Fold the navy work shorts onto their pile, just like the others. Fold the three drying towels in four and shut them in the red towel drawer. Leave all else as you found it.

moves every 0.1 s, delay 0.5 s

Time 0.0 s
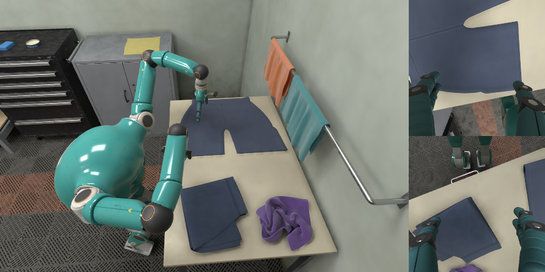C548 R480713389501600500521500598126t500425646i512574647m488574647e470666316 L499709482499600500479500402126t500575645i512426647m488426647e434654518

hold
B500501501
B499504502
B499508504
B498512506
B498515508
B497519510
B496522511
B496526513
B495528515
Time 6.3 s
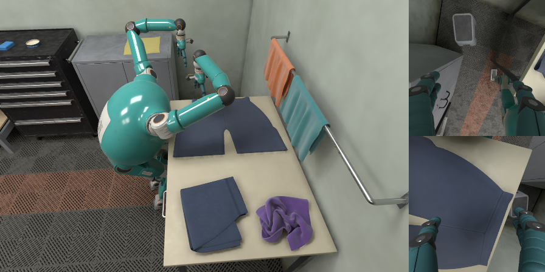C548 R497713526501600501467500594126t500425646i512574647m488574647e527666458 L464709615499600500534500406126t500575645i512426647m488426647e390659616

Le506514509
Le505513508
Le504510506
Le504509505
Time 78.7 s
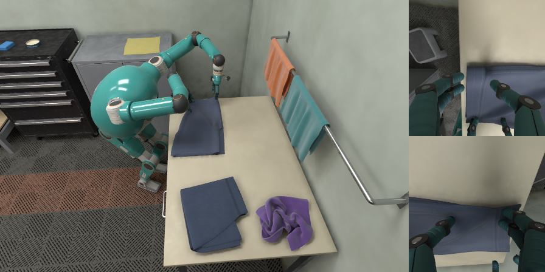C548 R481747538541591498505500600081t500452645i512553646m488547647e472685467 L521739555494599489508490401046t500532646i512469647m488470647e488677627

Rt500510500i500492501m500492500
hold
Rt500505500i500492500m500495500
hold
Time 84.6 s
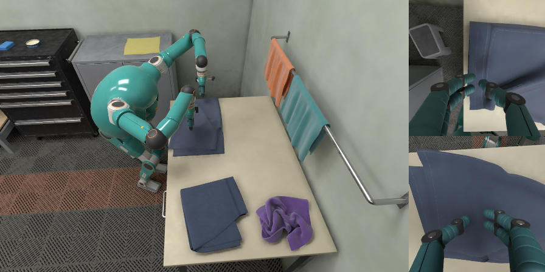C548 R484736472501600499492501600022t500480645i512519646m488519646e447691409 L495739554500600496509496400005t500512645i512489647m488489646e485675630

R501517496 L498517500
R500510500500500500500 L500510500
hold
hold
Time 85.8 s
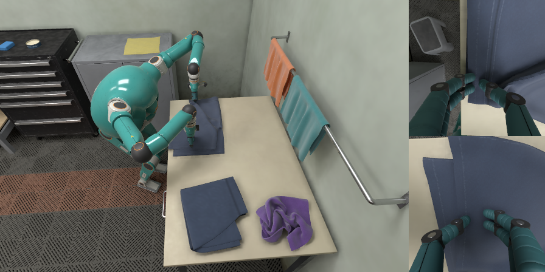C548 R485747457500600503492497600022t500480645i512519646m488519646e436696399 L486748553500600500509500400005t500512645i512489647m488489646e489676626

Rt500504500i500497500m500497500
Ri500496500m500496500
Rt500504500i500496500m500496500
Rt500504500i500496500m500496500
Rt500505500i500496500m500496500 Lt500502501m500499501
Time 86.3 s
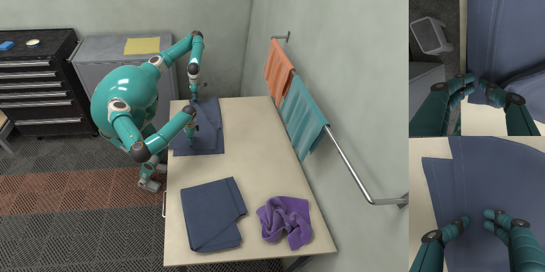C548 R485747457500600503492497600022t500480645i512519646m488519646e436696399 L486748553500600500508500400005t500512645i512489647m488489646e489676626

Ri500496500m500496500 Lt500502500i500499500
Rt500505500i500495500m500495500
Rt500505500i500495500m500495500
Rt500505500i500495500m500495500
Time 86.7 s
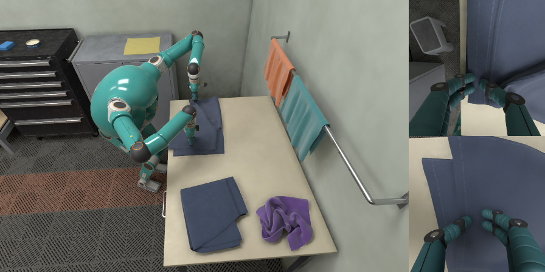C548 R485747457500600503492497600013t500485645i512515646m488514646e436696399 L486748553500600500508500400005t500511646i512489647m488489646e489676626

Rt500505500i500495500m500495500 Lt500502501m500499500
Rt500505500i500494500m500495500
Rt500506500i500494500m500494500
Rt500506499i500493499m500494499
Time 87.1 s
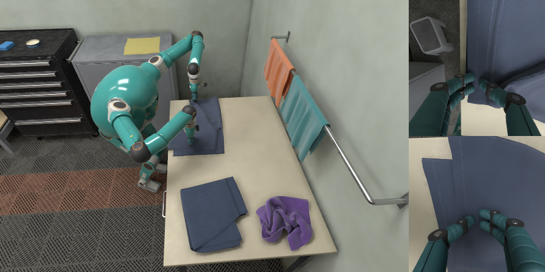C548 R485747457500600504492496600003t500490646i512510647m488510647e436696399 L486748553500600500509500400005t500512645i512489646m488489647e489676626

Rt500503499i500496499m500497499
Rt500513494i500489495m500490495
Rt500521489i500483492m500483492
Rt500526484i500479489m500479489
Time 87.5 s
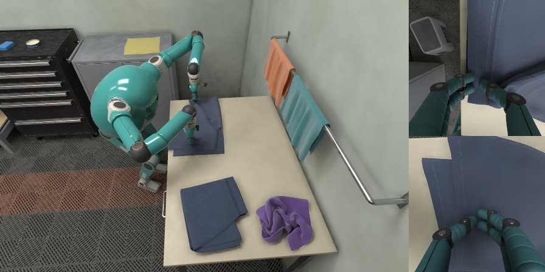C548 R485747457500600504492496600000t500493647i512507648m488506647e436696399 L486748553500600500509500400006t500512645i512489646m488489647e489676626

hold
Rm500481490
Rt500520487 Lt500502501
Li500499501
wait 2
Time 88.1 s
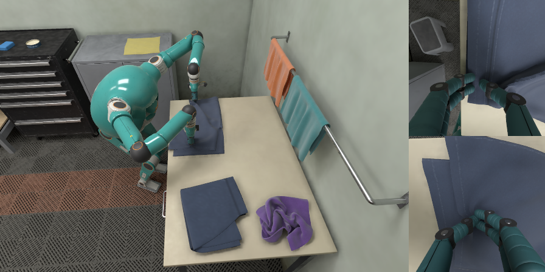C548 R485747457500600504492496600000t500499644i512501646m488504647e436696399 L486748553500600500509500400006t500512645i512489646m488489647e489676626

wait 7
R501500499
R501498498 Lt500502502
R501495498
R502494497
R503495497i500486492
R504497497 Lt500503501
R505499497
R505500496 Lt500503500m500499501
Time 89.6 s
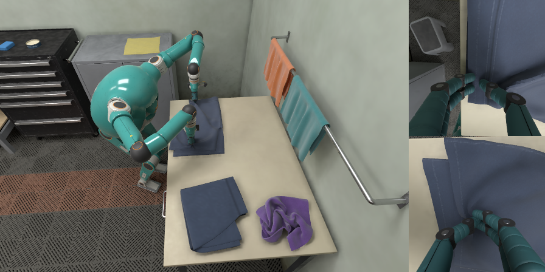C548 R485746457500600504492496600000t500499644i512500645m488504647e436696399 L486748553500600500508500400005t500512646i512489647m488489647e489676626

R506500496
R506499495
R507499495 Li500498500
R508500495
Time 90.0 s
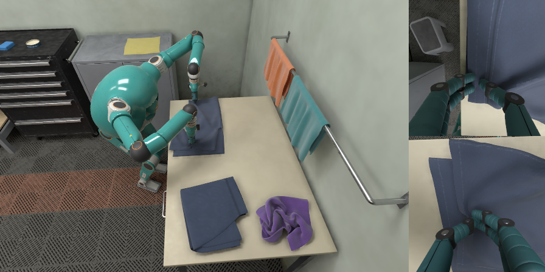C548 R487744456500600504492496600000t500499644i512499645m488504647e436695400 L486748553500600500508500400005t500512646i512489647m488489647e489676626

R508500495 Lm500499500
R507500495
R506500496 Li500499500
R504500498
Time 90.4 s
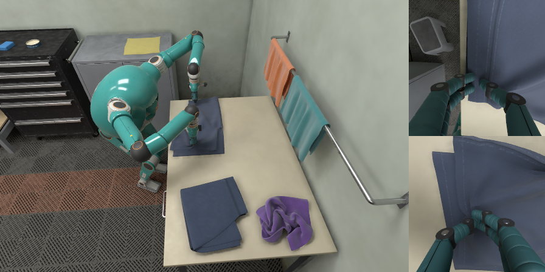C548 R489744454500600504492496600000t500499644i512499645m488504647e436695400 L486748553500600500509500400006t500512645i512489647m488489647e489676626

R502500499
Li500499501
hold
hold
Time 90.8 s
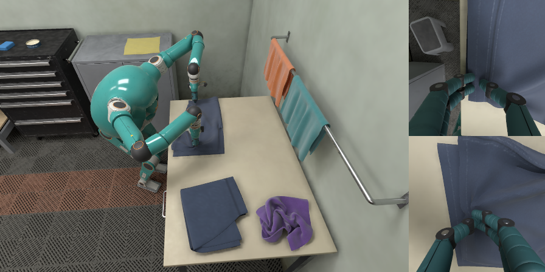C548 R492744452500600504492496600000t500499644i512499645m488504647e437696400 L486748553500600500508500400006t500512645i512489646m488489647e489676626

R501503499t500517489i500490493m500484491
R501506498t500502496i500502498m500497496
R500506497t500486500i500512500m500511499
R500505496t500483501i500516501m500516500
R500503496t500480503i500515502m500516501
R501501496t500488502i500514502m500509501
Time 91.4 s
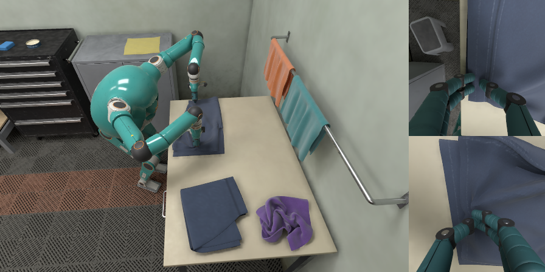C548 R493744451500600503492497600000t500499644i512499645m488505647e437696400 L486748553500600500508500400006t500512645i512489646m488489647e489676626

R501500497
R500500497i500505501 Lt500502502
R500499497
R500498498
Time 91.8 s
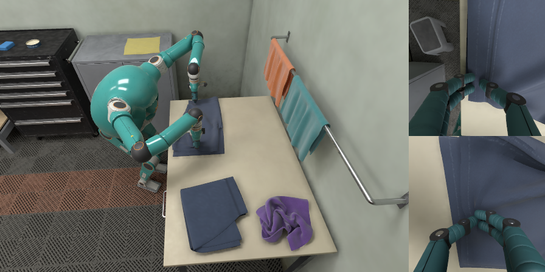C548 R493746450500600503492497600015t500483645i512513645m488518646e436697400 L486748553500600500508500400006t500512645i512489646m488489647e489676626

R500494499 Lt500503501
R499490500 Li500500501
R496485500
R491482501
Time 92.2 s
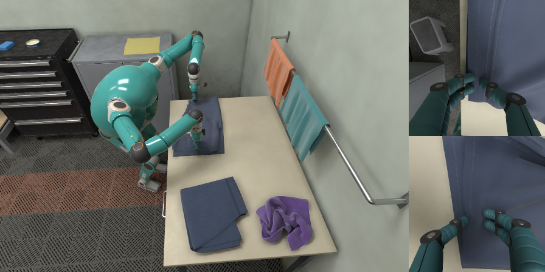C548 R493746449500600503492497600026t500478646i512520646m488521647e435697399 L486748553500600500508500400006t500512646i512489646m488489647e489676626

R482480502499500500500
R475481503498500500500
R469485504497500501500 Li500499500
R466490504e482487493 Lt500503500
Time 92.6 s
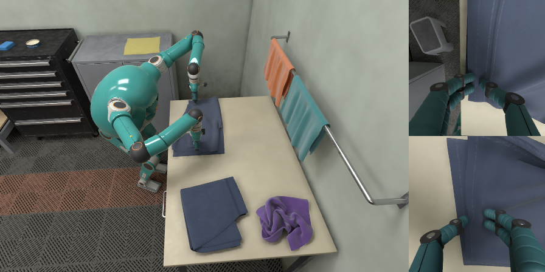C548 R492743448500600503492497600026t500477646i512521647m488521647e435695399 L486748553500600500508500400005t500512646i512489647m488489647e489676626

R467494504499500500500
R470497503
R478498502
R486500501 Li500499500
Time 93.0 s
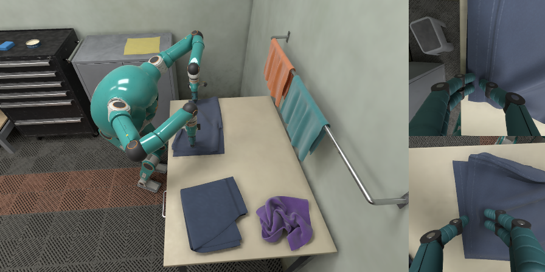C548 R484735449500600501492499600026t500477646i512521647m488521647e430691397 L486748553500600500508500400005t500512646i512489647m488489647e489676626

R493501501
Lt500502501
hold
hold
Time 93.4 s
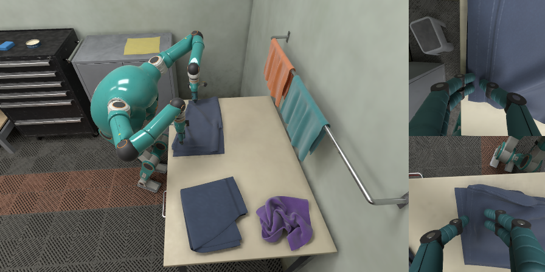C548 R470733451501600500492500600026t500477646i512521647m488521647e422687394 L486748553500600500508500400006t500513645i512489647m488489647e489676626

R498504501500502501500
R495508502501505501500
R493512502502508500500 Lt500502502
R492516502502510500500
R493518502502509500500
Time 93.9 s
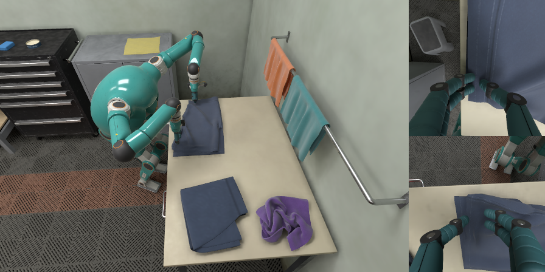C548 R468733451500600500492500600026t500477646i512521647m488521647e421687394 L486748553500600500509500400006t500512645i512489646m488489647e489676626

R495518501501507500500
R497517500501504500500 Lm500500501
R498515500
R499512500
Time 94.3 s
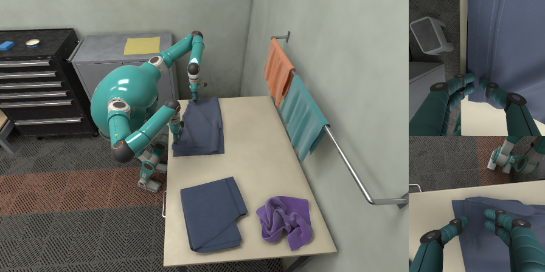C548 R465736452500600502500498600026t500477646i512521647m488521647e419688393 L486748553500600500508500400006t500512646i512489646m488489647e489676626

R500509500
R500505500 Lm500499500
Lt500502501
Lt500502500
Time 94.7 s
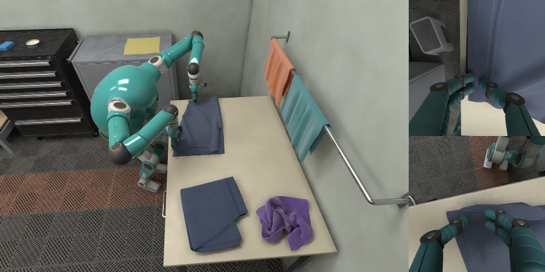C548 R463745452500600503509497600026t500477646i512521647m488521647e417691392 L486748553500600500508500400005t500512646i512489646m488489647e489676626

Rt500501500
Rt500505500i500496500m500496500 Li500499501
Ri500495500m500495500
Rt500505500i500495500m500495500 Lm500499500
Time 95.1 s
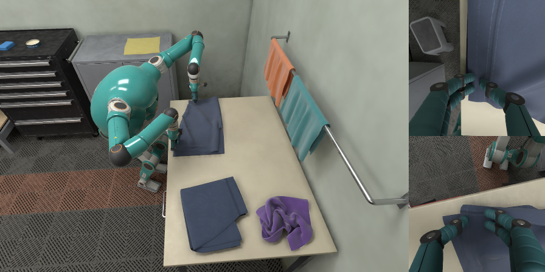C548 R463747452500600504509496600026t500477646i512521647m488521647e417692391 L486748553500600500508500400006t500512646i512489646m488489647e489676626

Rt500502500i500499500m500499500
Rt500510497i500493498m500493498
Rt500517493i500487495m500487495
Rt500516493i500487495m500487495
Rt500508497i500493498m500493498 Li500499500
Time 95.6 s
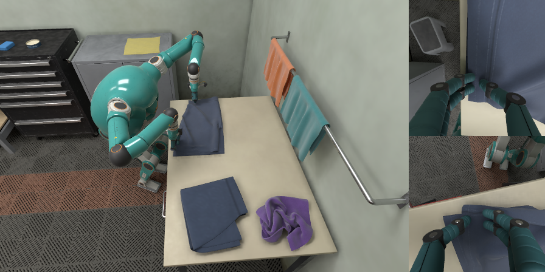C548 R463747452500600504509496600017t500482646i512516647m488517647e417692391 L486748553500600500509500400006t500512645i512489647m488489647e489676626

Rt500501500i500498500m500499500
Rt500499501i500500501m500501501
Rt500498502m500501501 Lt500503501
Rt500497502i500501501m500502502
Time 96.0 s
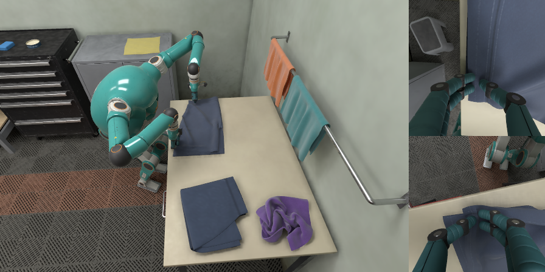C548 R463747452500600504509496600000t500494642i512508645m488508644e417692391 L486748553500600500509500400006t500512645i512489647m488489647e489676626

Rt500497502 Lm500500499
Lt500502501m500500499
Ri500501501 Lm500499500
Rt500499501 Lm500500501
Rm500501501 Lm500500501
R500498499
R500495498
R500494496
R500495495m500499500
R500497494t500495500i500504500m500503500
R500499493
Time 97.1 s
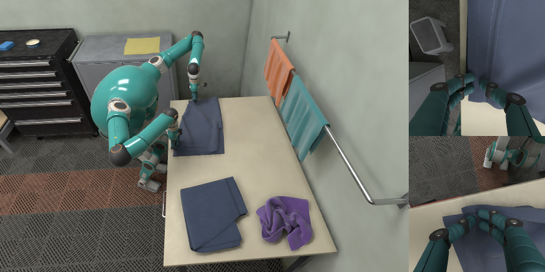C548 R463747452500600504509496600003t500490645i512510646m488510646e417691391 L486748553500600500508500400006t500512645i512489646m488489646e489676626

R500500492
R500500491
R499500491
R499500491
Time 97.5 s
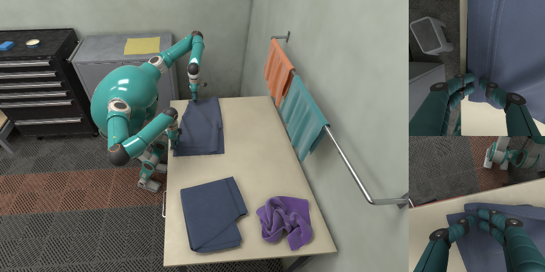C548 R463745450500600504509496600004t500490645i512510646m488511647e415690391 L486748553500600500508500400006t500512645i512489646m488489646e489676626

R500500492 Li500499501
R500500494
hold
hold
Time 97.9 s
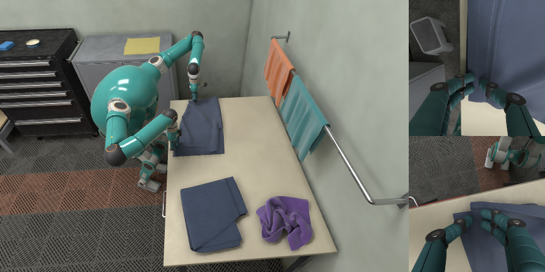C548 R463745447500600504509496600012t500485645i512514646m488514647e411690390 L486748553500600500508500400006t500512645i512489646m488489646e489676626

hold
Lm500500501
R500500501t500496500i500504500m500504500
R500500505
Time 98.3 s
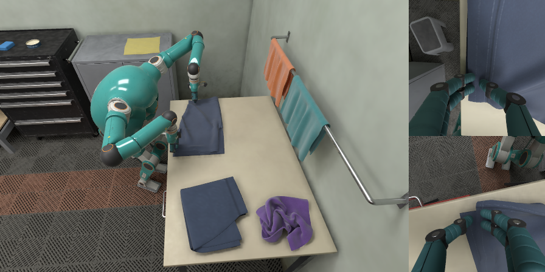C548 R462745444500600504509496600012t500485645i512514646m488514647e409689390 L486748553500600500508500400006t500512645i512489647m488489646e489676626

R500500509
R499500511 Li500499500m500499500
R499500511
R499500510
R500501507
R500504504
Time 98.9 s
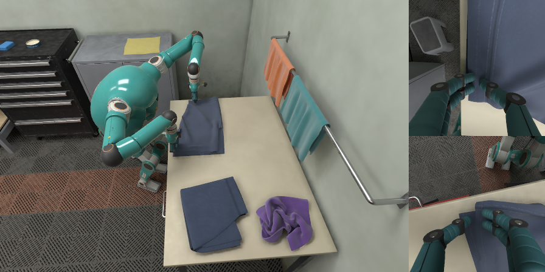C548 R462745446500600504509497600019t500481645i512518646m488517647e411690390 L486748553500600500509500400006t500512645i512489647m488489647e489676626

R500506503 Lm500499500
R500507502
R500505501
hold
